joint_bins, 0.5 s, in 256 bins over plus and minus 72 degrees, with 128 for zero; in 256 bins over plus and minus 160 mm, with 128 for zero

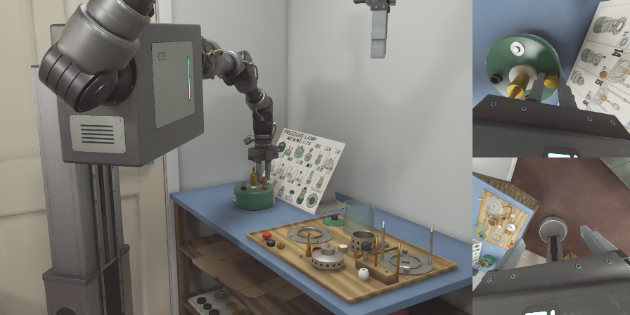R joints 141 -1 -131 70 -74 61 150, 555 -102 607, 0 0 -100, 0 -100 0, 110. L joints 14 87 -88 49 -20 35 35, 121 848 95, 0 1 -100, 68 73 0, 27. Torso joints 891. Base. Camera 580 -1041 639, -28 93 -23, 96 28 -2

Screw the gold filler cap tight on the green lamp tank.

128 128 128 128 128 128 128 255 166 128 81 129 139 130 30 55 128 128 128 128
